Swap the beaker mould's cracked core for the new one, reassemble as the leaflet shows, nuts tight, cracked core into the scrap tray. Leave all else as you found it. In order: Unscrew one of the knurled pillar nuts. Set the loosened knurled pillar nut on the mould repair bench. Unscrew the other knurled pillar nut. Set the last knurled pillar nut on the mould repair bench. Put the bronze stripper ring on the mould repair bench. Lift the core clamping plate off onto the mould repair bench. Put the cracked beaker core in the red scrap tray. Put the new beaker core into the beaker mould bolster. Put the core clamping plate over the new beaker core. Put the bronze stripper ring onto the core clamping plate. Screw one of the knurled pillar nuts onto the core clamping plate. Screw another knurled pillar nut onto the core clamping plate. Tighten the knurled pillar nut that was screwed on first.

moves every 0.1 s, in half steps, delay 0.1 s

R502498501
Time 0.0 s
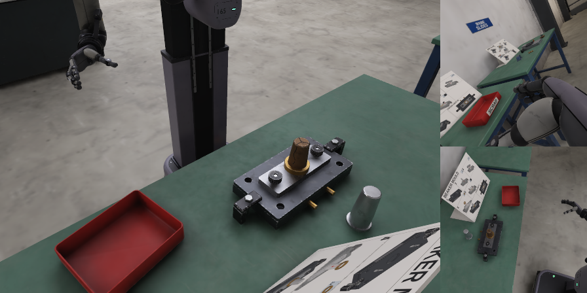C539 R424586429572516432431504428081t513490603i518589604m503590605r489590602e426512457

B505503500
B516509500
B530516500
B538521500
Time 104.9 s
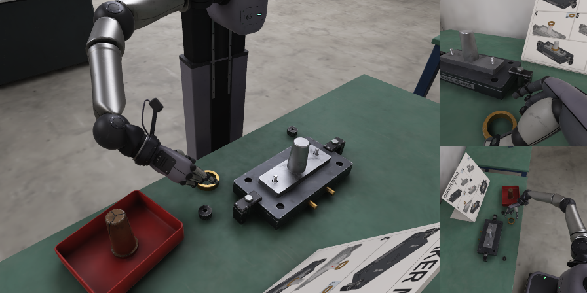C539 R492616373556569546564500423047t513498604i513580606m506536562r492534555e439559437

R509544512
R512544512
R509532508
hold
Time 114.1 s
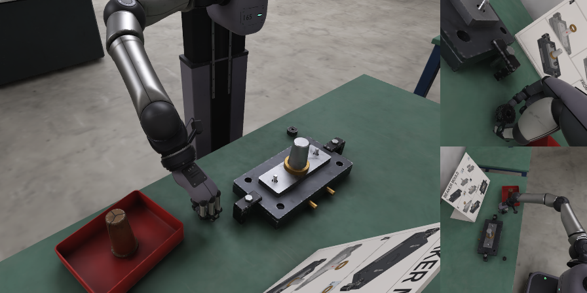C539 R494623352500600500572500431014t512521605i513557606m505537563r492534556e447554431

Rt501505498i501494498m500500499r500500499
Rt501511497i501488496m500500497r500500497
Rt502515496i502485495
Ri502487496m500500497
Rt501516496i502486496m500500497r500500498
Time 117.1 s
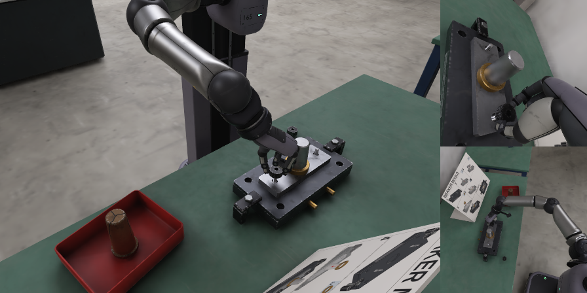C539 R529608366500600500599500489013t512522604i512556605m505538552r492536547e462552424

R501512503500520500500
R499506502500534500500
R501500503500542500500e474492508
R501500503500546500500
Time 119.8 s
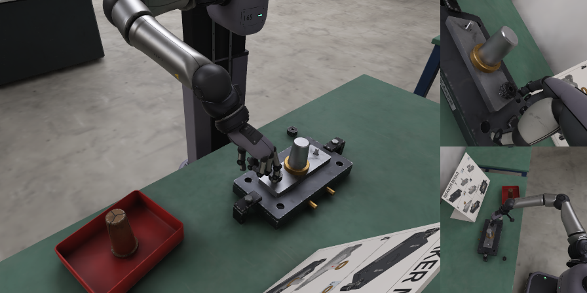C539 R518609367500600500585500448033t512510604i512574604m505536562r492534555e447548431

R530498523i501492500
R538500521
R541500521i501502501
R544502513i501508501e519506488
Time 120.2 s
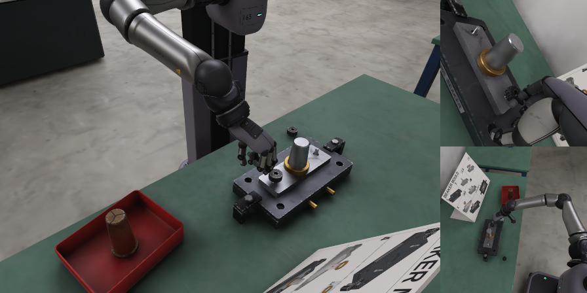C539 R521609371500600499585500448024t512510604i513556604m505536562r492534555e448547431

R545502504i501512502e526506485
R532502489i500515502
R514502481i499515501
R491500480i499509500
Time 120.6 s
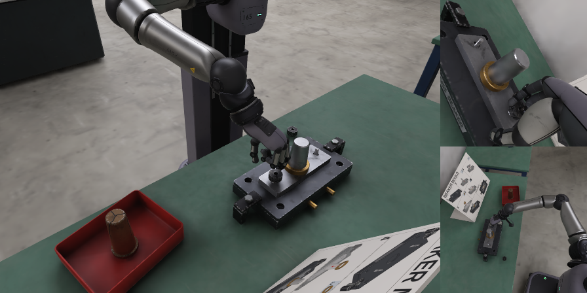C539 R527609371500600500586500449029t512510604i514568606m505536562r492534555e452548429

R474498484i499502499
R467496484i499497500
R467498484i499494500
R460498489i498490500
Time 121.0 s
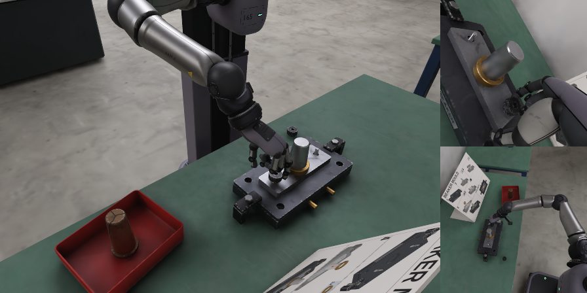C539 R524609368500600500586500449035t512510604i514578605m505536562r492534555e451548429

R456500499i499486500
R465498514i500484500
R489498526i502485500
R515496526i501494500
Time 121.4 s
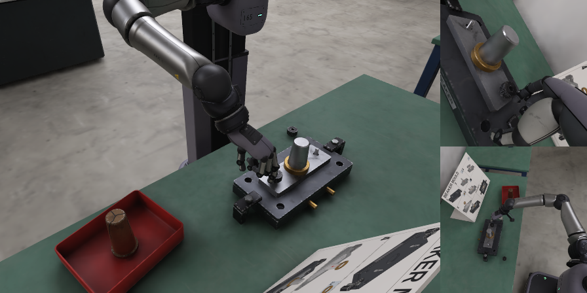C539 R518609368500600500586500448029t512510604i512566605m505536562r492534555e447549431

R530500521i500503500
R533500518i500506500
R538500519i500510501
R546500512i500513501
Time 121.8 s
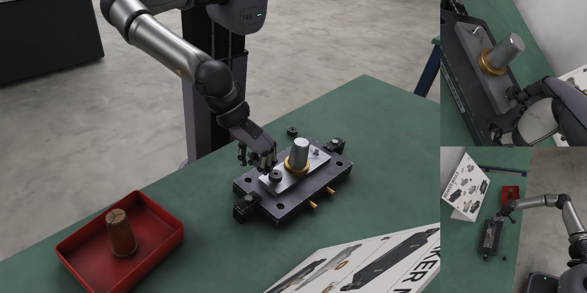C539 R520609371500600500585500448025t512510604i512558604m505536562r492534555e448548431

R548500502i500516501
R536502487i500519501
R514502478i499517500
R489500479i499503500
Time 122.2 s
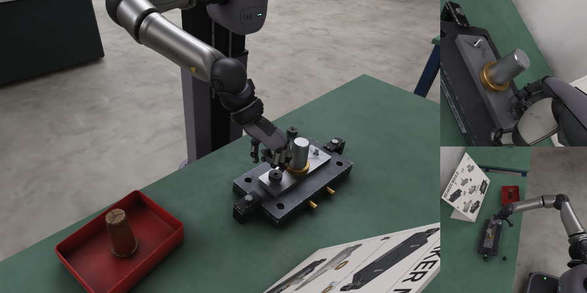C539 R527609371500600500586500449032t512510604i513573605m505536562r492534555e452547428

R473496483i499495500
R468496487i500493500
R466498486i500493500
R460500492i499490500
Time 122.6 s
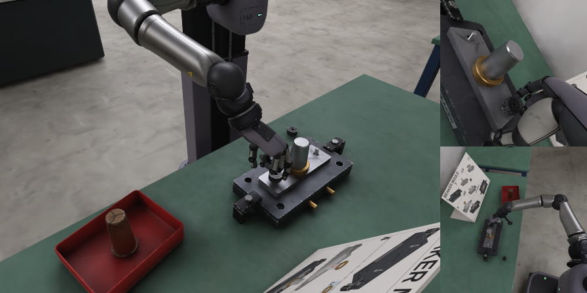C539 R524609368500600500586500449035t512510604i513578605m505536562r492534555e451548429

R455500500i499487500
R467500515i501485501
R487498525i502485500
R513498525i502493500
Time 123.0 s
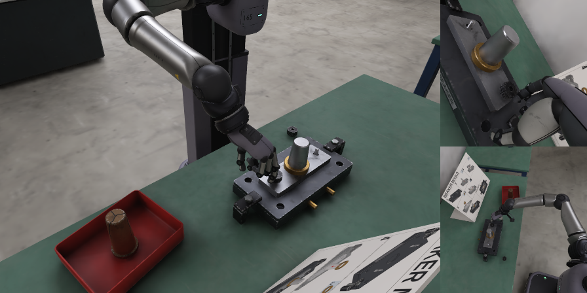C539 R518610368500600500586500448029t512510604i512566605m505536562r492534555e447548431

R528498520i500501500
R533500518i500506500
R538500519i500510501e511502493
R545500514i500514501e518502490
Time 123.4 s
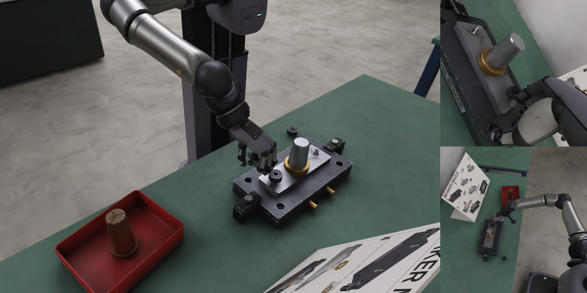C539 R520609371500600499585500448024t512510604i513557604m505536562r492534555e448548431

R550500503i500517501e525502487
R536502487i499519501
R515502476i499516500
R489500479i499501500
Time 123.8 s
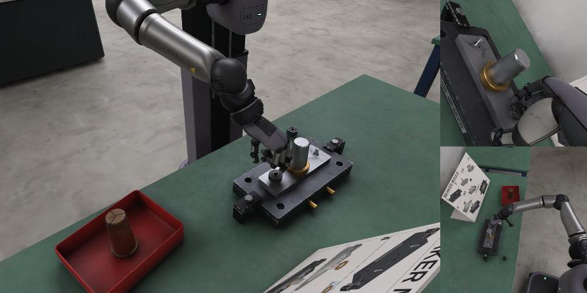C539 R527610371500600500586500449033t512510604i513574605m505536562r492534555e452548428

R473498486i500494500
R468498487i500493500
R466498486i500494500
R460500489i499491500
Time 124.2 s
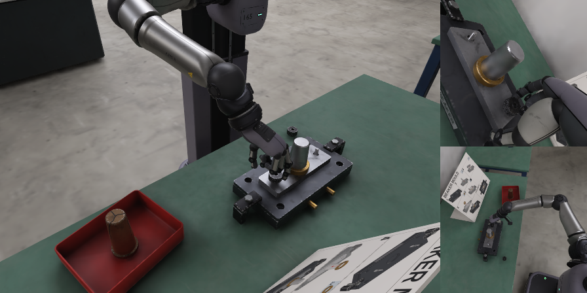C539 R524610368500600500586500449035t512510604i514577605m505536562r492534555e451548429

R455500500i499487500
R465498514i500484500
R487498525i502484500
R513496525
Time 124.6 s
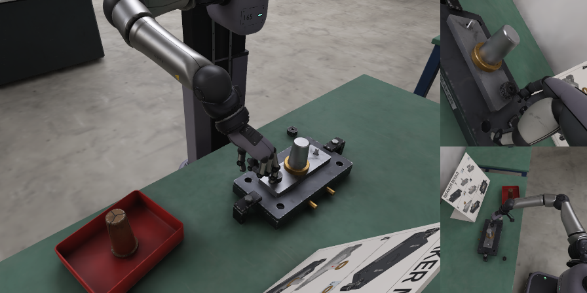C539 R518610368500600500586500448029t512510604i512566605m505536562r492534555e447549431

R530498521i500501501
R535500519i500505501
R538500519i500510501
R544502513i500514501
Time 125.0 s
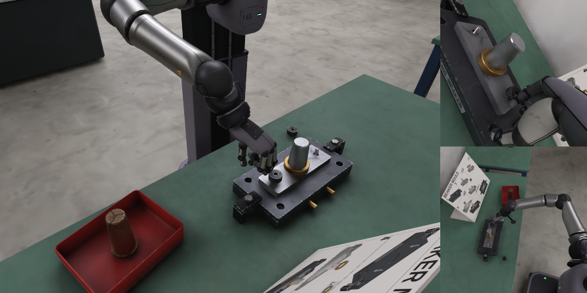C539 R521609371500600499585500448024t512510604i513557604m505536562r492534555e448548431

R546502502i500517501
R533502488i499519501
R514502478i499517500
R491500480i499502500
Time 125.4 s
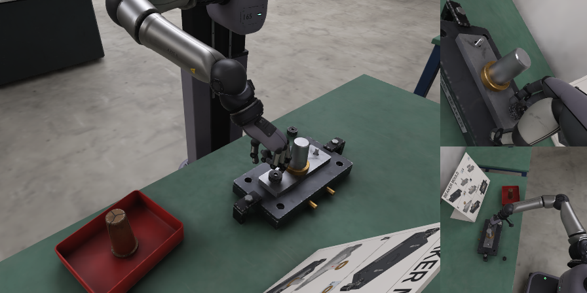C539 R527610371500600500586500449032t512510604i513573606m505536562r492534555e452547428

R476498485i500495500
R476498492i500493500
Ri500494500
Ri499491500
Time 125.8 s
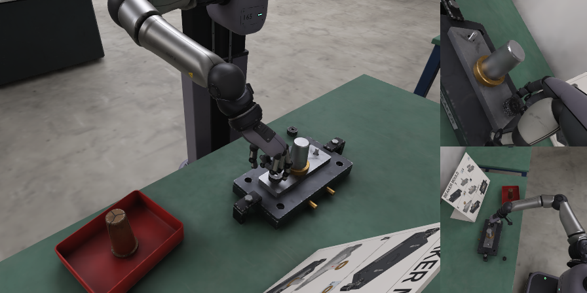C539 R525610369500600500586500449034t512510604i514576605m505536562r492534555e451548429

R493498500i499489500
Ri499487500
Ri499486499
Ri499484499
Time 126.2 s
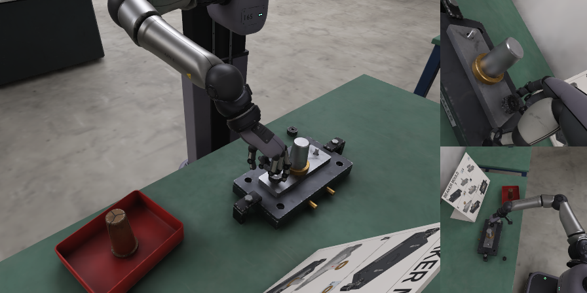C539 R525610368500600500586500449034t512510604i513576605m505536562r492534555e451548429

Ri500483499
Ri500482499
Ri501481499
R487498502i501480499
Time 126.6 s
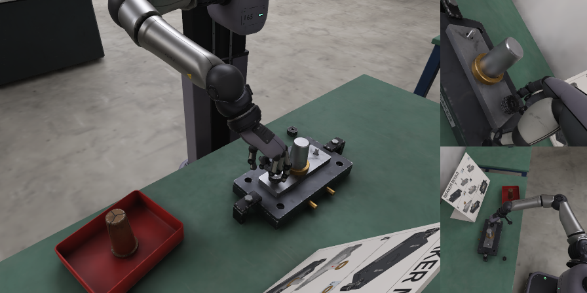C539 R525610368500600500586500449034t512510604i512575605m505536562r492534555e451548429

R479498496i501479498
R468498494i501478498
R457498501i502477498
R459498512i504477498
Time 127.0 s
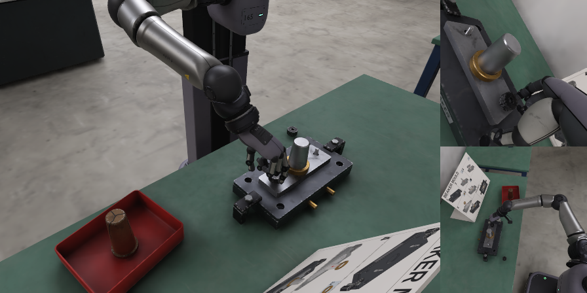C539 R522610366500600499586500448032t512510604i510572605m505536562r492534555e450548429

R480498525i503486498
R502498523i500507501
R522500518i499514502e497508501
R531500519i499514502e508504495
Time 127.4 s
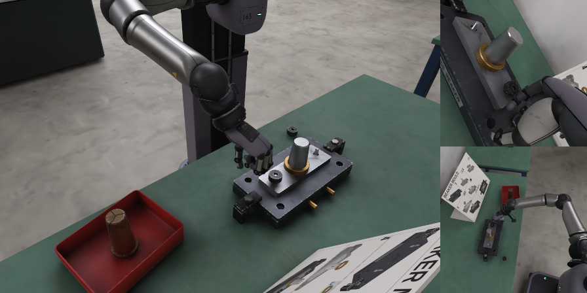C539 R519610369500600500586500448024t512510604i514557604m505536562r492534555e447548431

R532498520i499509501
R542500519i499512501
R549500509i499515501
R545500495i499518501
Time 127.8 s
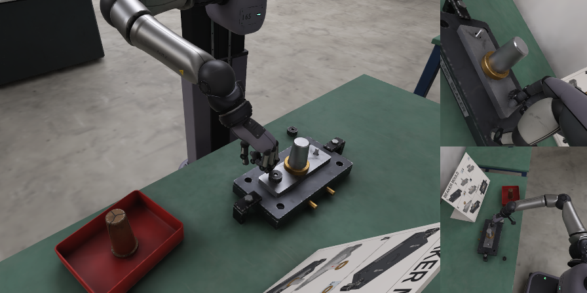C539 R523610372500600500586500448024t512510604i513557604m505536562r492534555e449548430

R528502482i499519500
R503502476
R483498482i500498500
R471496487i500493500
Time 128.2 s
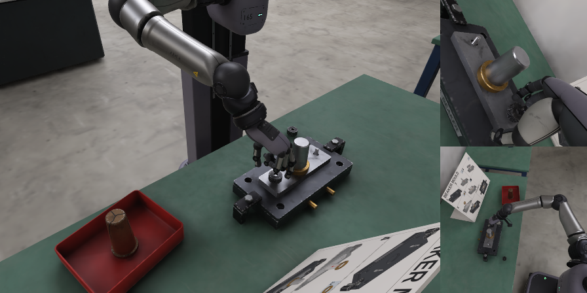C539 R527610370500600500586500449034t512510604i512577605m505536562r492534555e452548428

R466496486i500493501
R463500487i500492500
R457500494i499489500
R459500505i500486500
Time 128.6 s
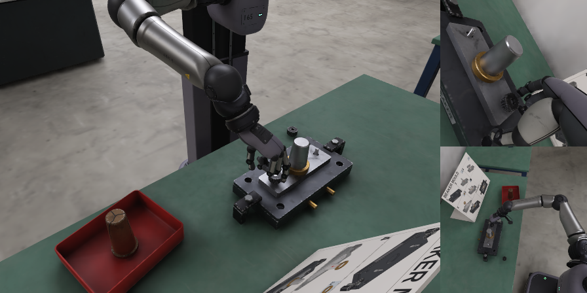C539 R523610367500600500586500449035t512510604i512579605m505536562r492534555e450549429

R474498519i501484501
R498498527i502487500
R520498524i501493500
R532500520i500502500
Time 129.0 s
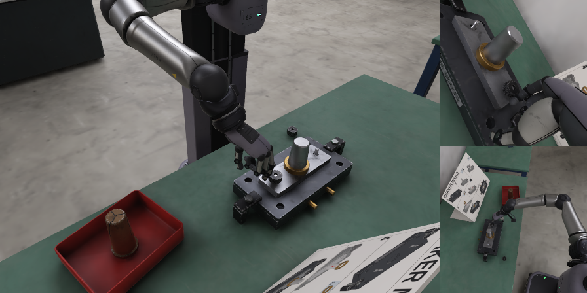C539 R518610369500600499586500448027t512510604i513563605m505536562r492534555e447548431

R535500519i500507501
R539500517i500512501
R547500508i500515501
R544502497i500518501
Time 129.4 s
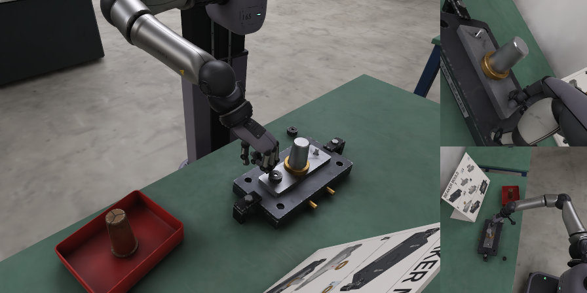C539 R523610372500600500586500448024t512510604i513557604m505536562r492534555e449548430

R528502482i499519500
R503502476
R483498482i499498500e497510501
R473496486i500494500
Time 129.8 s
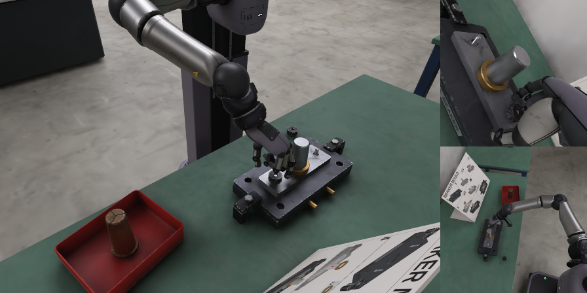C539 R527610369500600500586500449034t512510604i513576605m505536562r492534555e452548428

R473498486
R474500484i500493500
R470500488i499490500
R465498495i499488500
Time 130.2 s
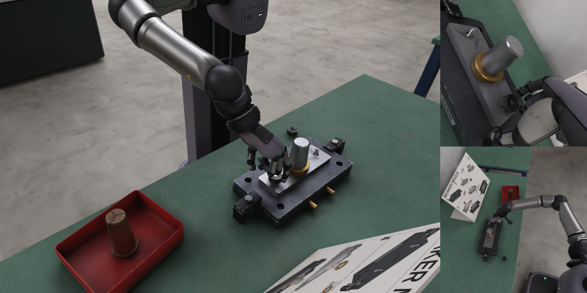C539 R524610367500600500586500449034t512510604i513577605m505536562r492534555e451549429

R464498506i500486500
R472498515i501486500
R488498523i501490500
R504498524i500501501
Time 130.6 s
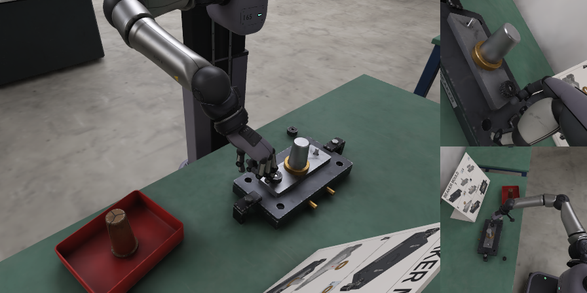C539 R518610367500600500586500448028t512510604i512563605m505536562r492534555e447549431

R518500520i500505501
R525500520i500506500
R531498522i500506500
R537498520i501508500
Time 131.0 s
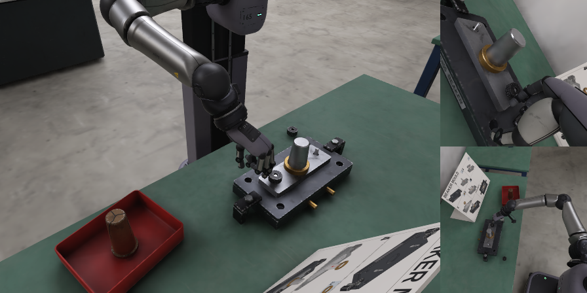C539 R519610370500600499585500448026t512510604i512561605m505536562r492534555e447549431

R542500516i501511501
R541502506i501514501
R540502496i500516500
R529502487i499515500
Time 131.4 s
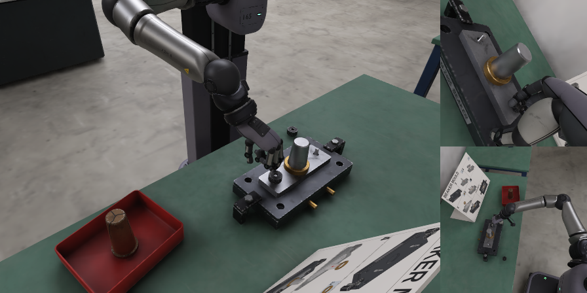C539 R525610373500600499586500449028t512510604i514566606m505536562r492534555e450548429

R513500482i499505500
R497498482i499496500
R484498483i499493500
R477498484
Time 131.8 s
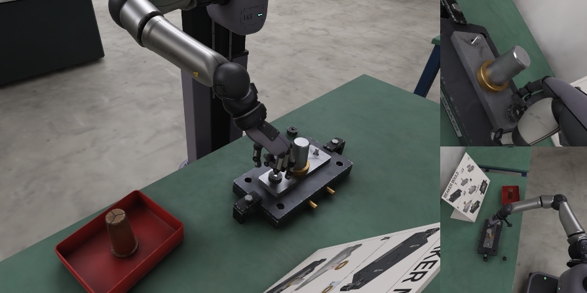C539 R527610370500600500586500449032t512510604i513573605m505536562r492534555e452548428

R474498484i500497500
R469498486i500495500
R465500488i500492500
R463500496i500489500
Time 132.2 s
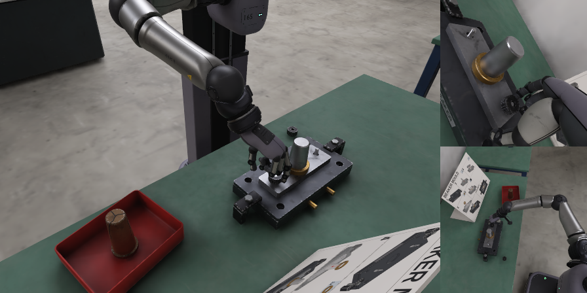C539 R524610367500600500586500449034t512510604i513577605m505536562r492534555e451548429

R464498506i500487500
R472498515i501487500
R488498523i501490500
R504498524i501498500
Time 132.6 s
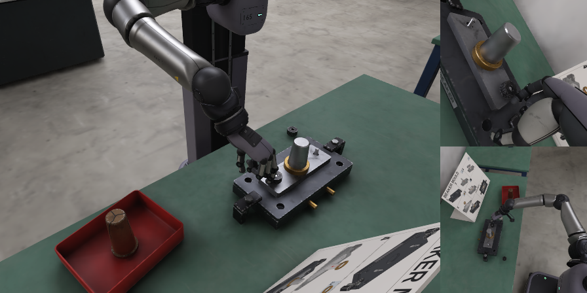C539 R518611367500600500586500448028t512510604i512564605m505536562r492534555e448549431

R517498522i500504500e493506503
R523498519i500505500
R530500521i500507501
R537500520i500509501
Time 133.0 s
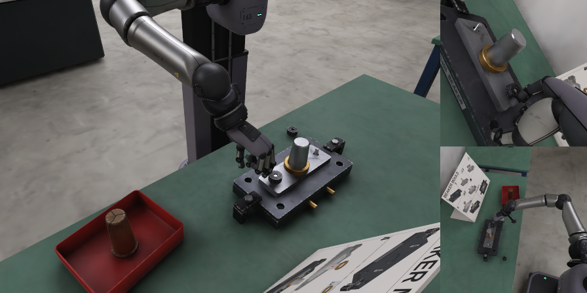C539 R519610370500600499585500448026t512510604i512561604m505536562r492534555e447549431

R542500516i501512501
R542500507i501515501
R542502497i501518501
R532502487i500517500
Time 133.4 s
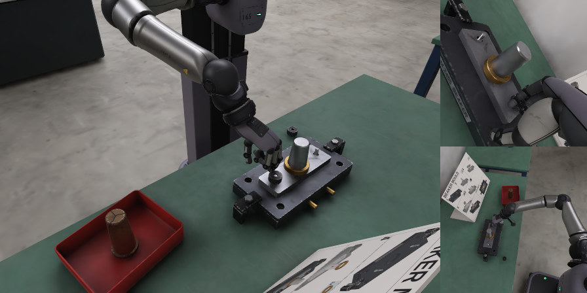C539 R525610373500600499586500448028t512510604i514565606m505536562r492534555e450549429

R515502483i499507499
R497498482i499496500
R483496485i499492500
R480498487
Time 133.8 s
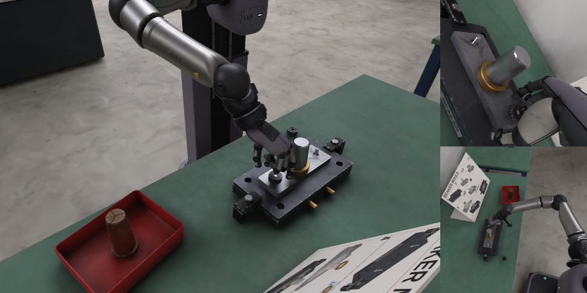C539 R527610370500600500586500449033t512510604i513574605m505536562r492534555e452549428

hold
Ri499495500
hold
Ri498493500
